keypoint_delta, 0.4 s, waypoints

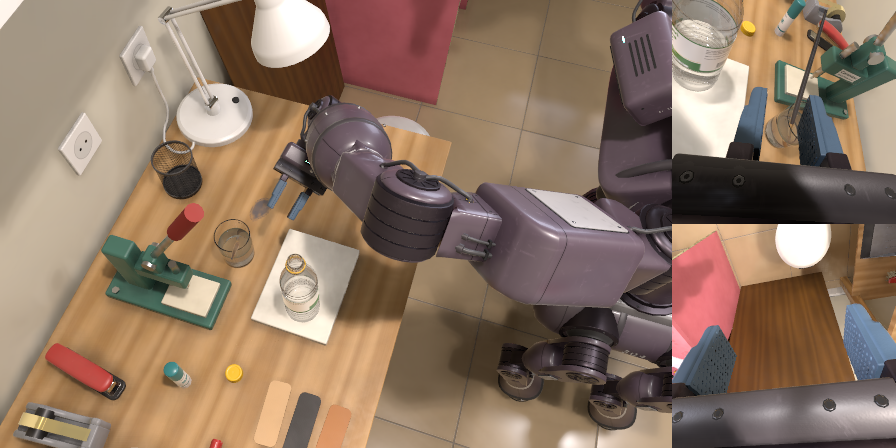R 289 723 1059, 0 100 0, -31 0 -95, 94. L -98 870 486, -50 37 -79, -85 -38 36, 30. Camera 1043, -1 89 46, 100 1 0

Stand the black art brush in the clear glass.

R500500500 L509498503500501500500500500
